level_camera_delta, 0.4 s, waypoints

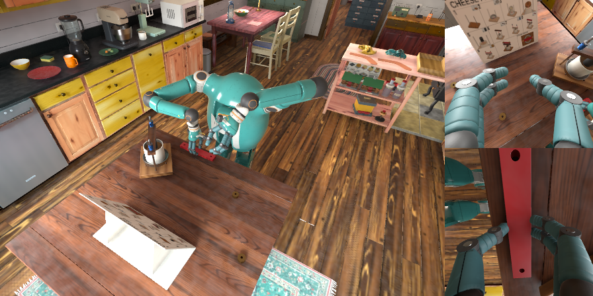R -113 961 1034, 9 99 -6, -50 0 -87, 31, tips 0 -24 144, 12 24 146, -12 24 146. L -23 658 730, -62 71 -34, -49 -1 87, 34, tips 0 26 145, 12 -25 146, -12 -25 147. Base. Camera 1898, 2 67 74, 100 -3 0

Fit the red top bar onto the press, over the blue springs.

R499482500500500500485t500532484i500474491m500474490 L500500500500500500501t500500500i500500500m500499500 B500500500
